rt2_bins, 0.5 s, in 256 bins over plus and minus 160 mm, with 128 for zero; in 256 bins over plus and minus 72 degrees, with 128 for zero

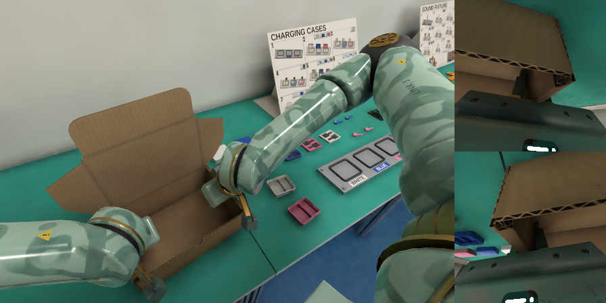R 449 -226 20, 45 -5 -89, 2 100 -5, 16. L 456 -2 21, 46 1 -89, 2 100 3, 18. Base. Camera 188 -51 466, 57 -44 -69, -61 -79 0

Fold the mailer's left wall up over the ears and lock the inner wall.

0 129 131 150 131 128 128 176 128 125 149 125 129 128 175 128 128 128
